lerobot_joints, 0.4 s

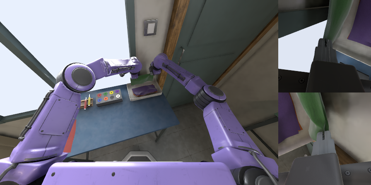R joints 82 16 99 51 -89 -75 -48, 741 -111 129, 45 12 -88, 85 23 47, 2. L joints 111 -5 38 56 -51 -59 -5, 697 53 128, 45 12 -88, -85 -23 -47, 2. Torso joints 743. Base. Head 0 52. Camera 125 0 652, 62 0 -79, 0 -100 0
{"right_j1.pos": 81.6, "right_j2.pos": 16.4, "right_j3.pos": 98.6, "right_j4.pos": 51.0, "right_j5.pos": -88.9, "right_j6.pos": -74.6, "right_j7.pos": -47.8, "right_grip.pos": 2, "left_j1.pos": 110.6, "left_j2.pos": -4.7, "left_j3.pos": 37.7, "left_j4.pos": 56.4, "left_j5.pos": -51.0, "left_j6.pos": -58.8, "left_j7.pos": -5.3, "left_grip.pos": 2, "t1.pos": 743.3, "forward.pos": 0.0, "left.pos": 0.0, "turn_left.pos": 0.0, "pan.pos": 0.0, "tilt.pos": 52.0}

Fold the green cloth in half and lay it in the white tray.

{"right_j1.pos": 81.0, "right_j2.pos": 17.2, "right_j3.pos": 97.9, "right_j4.pos": 52.4, "right_j5.pos": -89.9, "right_j6.pos": -73.3, "right_j7.pos": -47.3, "right_grip.pos": 1, "left_j1.pos": 110.6, "left_j2.pos": -5.0, "left_j3.pos": 36.9, "left_j4.pos": 57.4, "left_j5.pos": -52.1, "left_j6.pos": -57.3, "left_j7.pos": -4.2, "left_grip.pos": 1, "t1.pos": 743.3, "forward.pos": 0.0, "left.pos": 0.0, "turn_left.pos": 0.0, "pan.pos": -0.2, "tilt.pos": 52.1}
